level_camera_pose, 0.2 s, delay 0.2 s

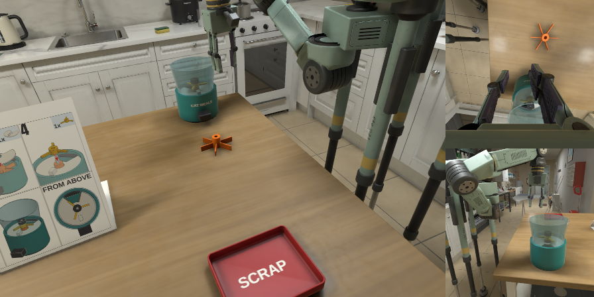R -11 253 823, 4 100 2, -88 5 -48, 42. Base. Camera 481, -4 56 83, 100 7 0
R497563456504600502412505452042 B500500500

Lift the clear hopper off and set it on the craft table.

R494561467507600499401507513030
